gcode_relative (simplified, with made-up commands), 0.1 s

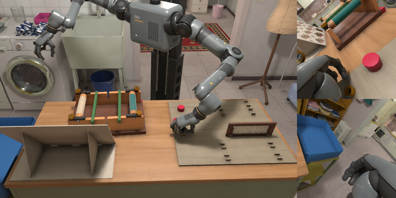R 563 -379 221, 0 0 -100, 95 -30 0, 37, tips 17 20 123, 26 74 125, 6 74 124, -13 40 66. L 439 457 19, 1 0 -100, -63 78 0, 20, tips 17 -21 107, 26 -72 109, 6 -44 75, -13 -40 66. Base. Camera 1204 821 839, -64 -48 -60, -60 80 1

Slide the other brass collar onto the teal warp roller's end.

T1 G91 G1 X0.0 Y0.0 Z0.0 A0.0 B0.0 C0.0 S37.9
T2 G91 G1 X-0.4 Y0.2 Z-3.3 A0.0 B0.0 C0.0 S20.1
